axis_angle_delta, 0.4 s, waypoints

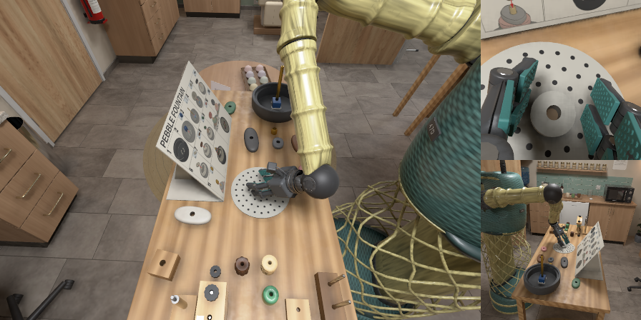R 567 101 849, 66 -24 -71, -34 -94 1, 57. Base. Camera 504 504 1458, 20 -60 -78, -95 -33 1

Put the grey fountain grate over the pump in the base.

position: 0.0 0.0 -1.1; gripper: 3.5
base: 0.0 0.0 0.0
